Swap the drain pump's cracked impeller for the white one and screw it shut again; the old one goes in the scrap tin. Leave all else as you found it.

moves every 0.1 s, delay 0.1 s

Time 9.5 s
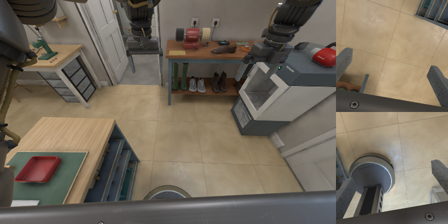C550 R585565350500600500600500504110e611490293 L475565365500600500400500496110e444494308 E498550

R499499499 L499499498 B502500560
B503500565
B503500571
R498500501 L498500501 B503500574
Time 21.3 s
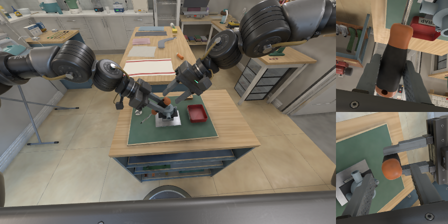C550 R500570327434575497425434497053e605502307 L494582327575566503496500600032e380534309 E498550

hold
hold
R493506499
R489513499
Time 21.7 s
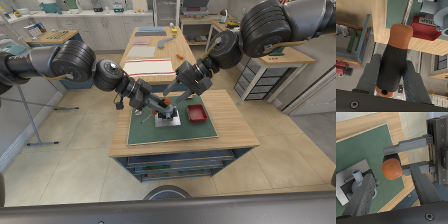C550 R500571327434575497425434497053e605502308 L494582327575566503496500600032e381534310 E498550

R485519499
R483519500
R482519499
R483519499
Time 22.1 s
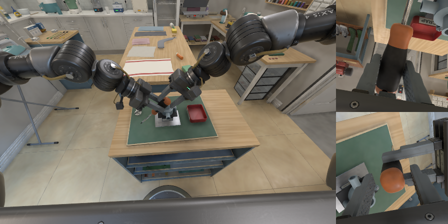C550 R493578327434575497425434497053e598506313 L494582327575566503496500600032e381534309 E498550

R485518499
R487515499
R492508500
R497503499
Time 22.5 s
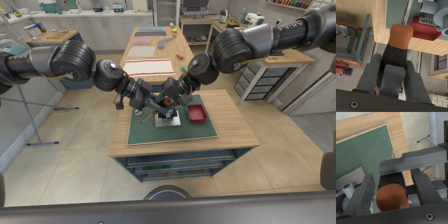C550 R488584326434575497425434497053e592509318 L494582327575566503496500600032e381534309 E498550

hold
R501500499500500500460
R501500500500500500460
R500500500500500500460
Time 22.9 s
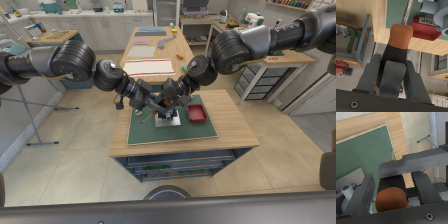C550 R488584326434575497425434497046e592510318 L494582327575566503496500600032e381534310 E498550

R500500500500500500460
R500499500500500500469
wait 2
R500500500
hold
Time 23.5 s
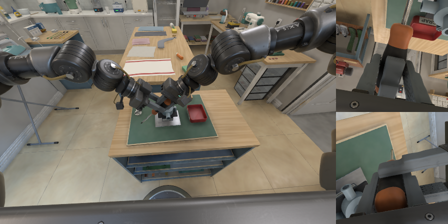C550 R488584326434575497425434497029e592509318 L494582327575566503496500600032e381534309 E498550

hold
L500500499500500500510
hold
hold
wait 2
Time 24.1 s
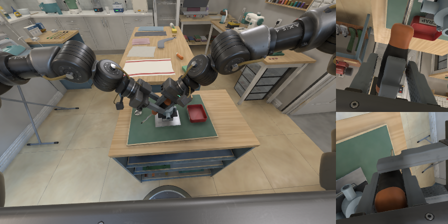C550 R488584326434575497425434497029e592510318 L494582326575566503496500600042e381534309 E498550

hold
L490491500
L479483500501501501500
L465480500504506504500
L456486500508512508500
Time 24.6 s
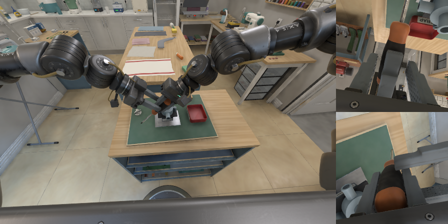C550 R488584326434575497425434497029e592510318 L487577326574567502499498600042e375531305 E498550

L451499504514520514500
R501499501498502500500e499496498 L451511507519526518500e495475488
R504496504492511497500 L451519509521530521500e502474492
R508492508485521494500 L451520509521531522500e505475494
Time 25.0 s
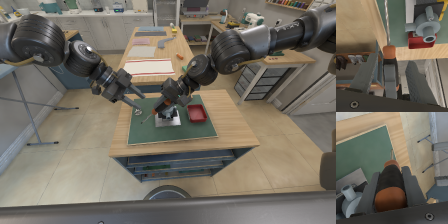C550 R488584327435576498424435503029e592508317 L468579329558581498532479593042e372522299 E498550

R511488511478533490500 L450520509519533522500e507478497
R512485513473541488500 L449519509516535521500e508480498
R513482514472545488500 L449519509512536521500e512481501
R514481515472547488500 L449519509510537521500e514482503
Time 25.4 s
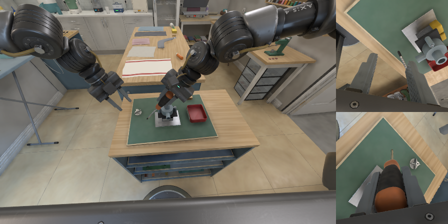C550 R493578332446584501433456560029e589500314 L448587332533594497575476562042e375515298 E498550

R515479515474548489500 L450518509508537521500
R515477514476549489500 L453517509507536520500e516482503
R514478514479551489500 L460514507506530517500e515481500
R514481514481551489500 L471510506505522513500e512485500
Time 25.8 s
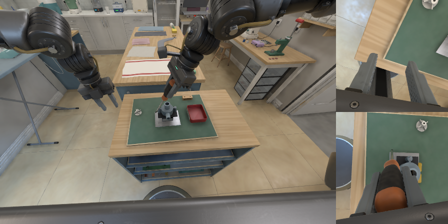C550 R499570337461592503483490598029e584493310 L430593336507600498598494520042e379508298 E498550

R514484514483552489500 L483505503503512508500
R514486515484553489500
R514490515486553489500
R514494514487553489500e473494499
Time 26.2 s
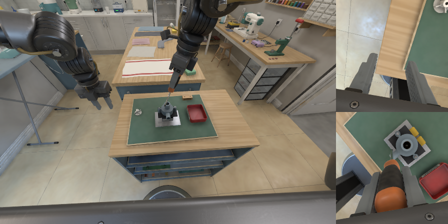C550 R505565343478597504552509585029e576490309 L426594337500600500600500509042e381506299 E498550

R514498513490553489500e473496500
R514501513493553489500e473499502
R513506512495549489500e475504505
R512510511496541491500e478508507
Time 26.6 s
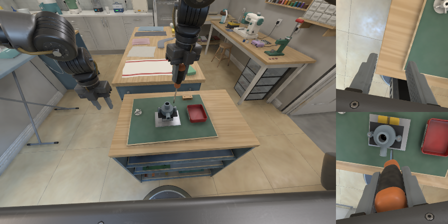C550 R510565349494600502596505529029e565489310 L426595337500600500600500509042e381506299 E498550

R508516507497526494500e487511508
R503518503499512498500e496511508
R501514500
hold
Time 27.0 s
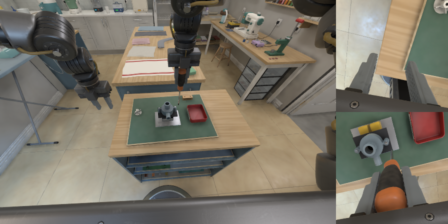C550 R512571350500600500600500505029e563493313 L426594337500600500600500509042e381506298 E498550

hold
hold
hold
hold
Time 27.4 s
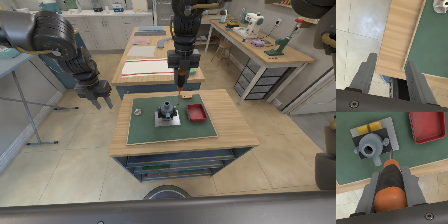C550 R512571350500600500600500505029e563493313 L426594337500600500600500509042e381506299 E498550

hold
hold
R495501505500500499500
R490503509
R489506509
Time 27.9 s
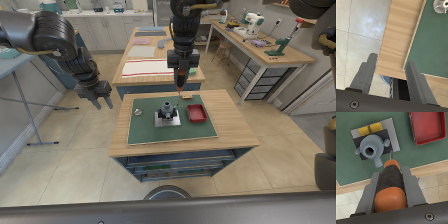C550 R510572352500600500600500505029e559494314 L426594337500600500600500509042e381506299 E498550

R492506507
R497508504 L500500500
R500508501
R501508500
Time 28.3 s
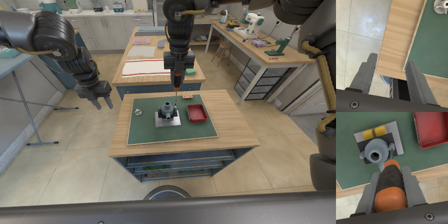C550 R508575354500600500600500505029e557496315 L426594337500600500600500509042e381506299 E498550

R500507500
R500508500
R500507500500496500500
R500506500500476500500
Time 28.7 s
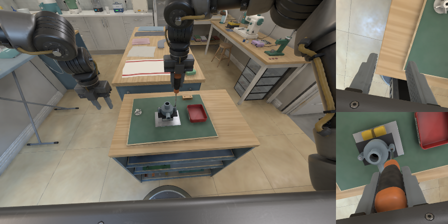C550 R508577354500600500600500507029e558497316 L426594337500600500600500509042e381506299 E498550

R500506501500454500500e497493495
R500506501500440500500e495489492
R500506501500436500500e495489492
R499505501500436499500e494490492
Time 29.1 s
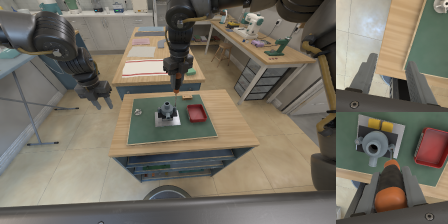C550 R508577354500600500572500570029e556493313 L426594337500600500600500509042e381506299 E498550

R499505501500436499500e493490492
R499505501500436500500e493490491
R500505501500436500500e496493494
R500505501500436500500e497497497
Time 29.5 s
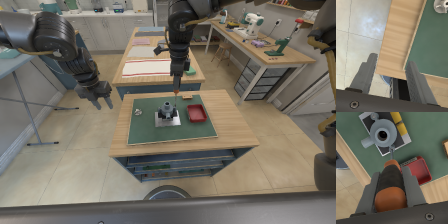C550 R508577354500600500495500600029e554489310 L426594337500600500600500509042e381506299 E498550

R499505500501435500500e499500500
R500505500500435500500e501502501
R500505500500436500500e502503503
R500505501500436501500e502502502
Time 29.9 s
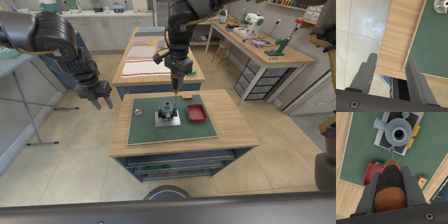C550 R508577354500600500420500561029e553489310 L426594337500600500600500509042e381506299 E498550

R500505500500436501500e502502502
R500505500500436501500e502502502
R500505500500436500500e502502502
R500505500500436500500e501501502
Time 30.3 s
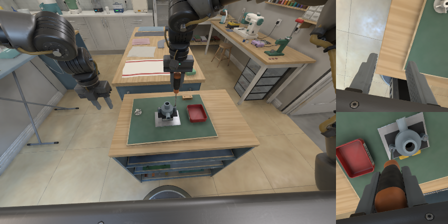C550 R508577354500600500402500480029e553489310 L426594337500600500600500509042e381506299 E498550

R500505500500436500500e502502502
R500505500500436501500e502502502
R500505501499435501500e501501501
R500505501499435501500e501502501
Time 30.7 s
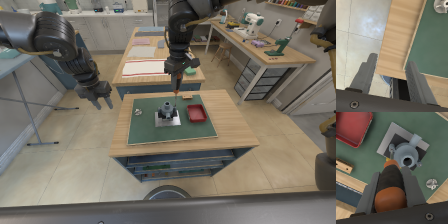C550 R508577354500600500451500413029e553489309 L426594337500600500600500509042e381506299 E498550

R500505500500435500500e501503502
R500505500500436500500e501502502
R500505500499440500500e502502503
R501505501499459501500
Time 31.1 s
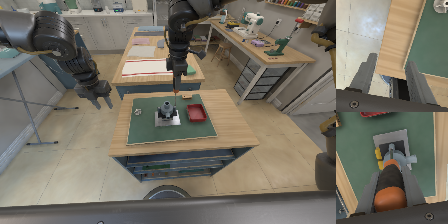C550 R508577354501600501533500406029e553489309 L426594337500600500600500509042e381506299 E498550

hold
hold
R499505500500499500500
hold
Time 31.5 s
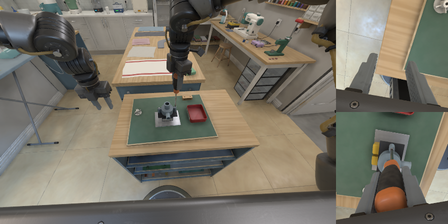C550 R508577354500600500547500412029e554489309 L426595337500600500600500509042e381506299 E498550

R500503500
R500499500
R500497500499513500500
R500496500500536500500
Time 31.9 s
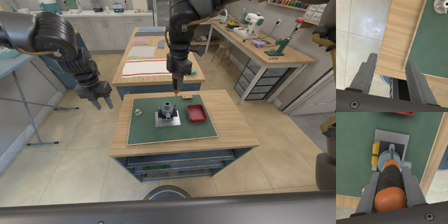C550 R508577353500600500543500410029e554488309 L426595337500600500600500509042e381506299 E498550

R499498499500554500500
R499499499500562500500
R500500500500563500500
R500500501500563500500
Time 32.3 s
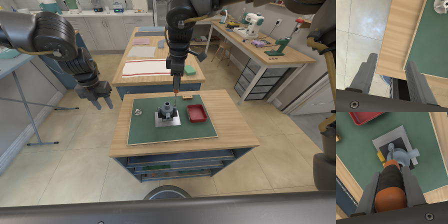C550 R508576354500600500467500406029e556493313 L426595337500600500600500509042e381506299 E498550

R500500500500564500500
R499499500500563500500e501506504
R499499500500563500500e500502501
R499500499500563500500e499500500
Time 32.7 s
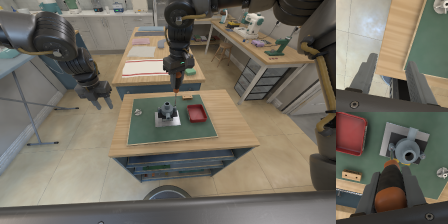C550 R508576354500600500407500464029e557496315 L426595337500600500600500509042e381506299 E498550

R500500499500564500500e500499499
R501500500500564500500e500501501
R501500501500565500500e500500500
R500500501500564500500e499499499
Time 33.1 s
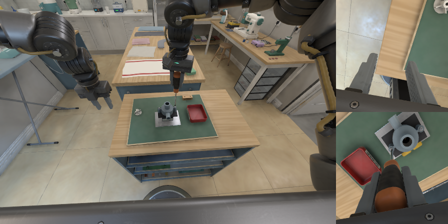C550 R508576354500600500412500548029e557496315 L426594337500600500600500509042e381506299 E498550

R500500500500564500500e499500500
R500499500500563500500e500500500
R501499500500563500500e500499500
R501500500500564500500e500500500
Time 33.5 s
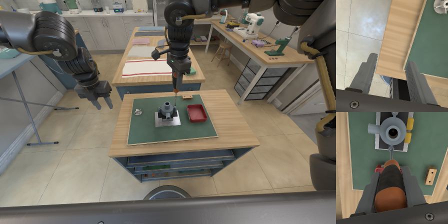C550 R508576354500600500479500598029e557496315 L426594337500600500600500509042e381506299 E498550

R501500500500564500500e500500500
R501500500500564500500e500500500
R500499500500564500500e500500500
R500499499500563500500
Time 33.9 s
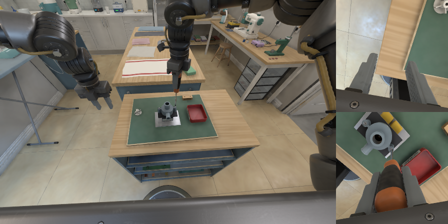C550 R508576354500600500561500579029e557496315 L426595337500600500600500509042e381506299 E498550

R500502499500550500500
R501506500500528500500
R501507500500497500500
R500505500500466500500
